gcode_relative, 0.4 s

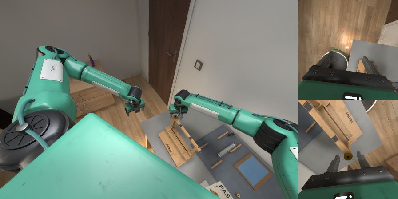R 559 98 266, 1 0 -100, -54 84 -1, 56. L 417 343 311, 8 15 -98, 86 -51 -1, 97. Base. Head 32 50. Camera 122 44 934, 54 34 -77, 53 -85 0

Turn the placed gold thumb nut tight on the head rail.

T1 G91 G1 X0.2 Y-0.4 Z0.0 A-0.5 B0.8 C44.9 S56.2
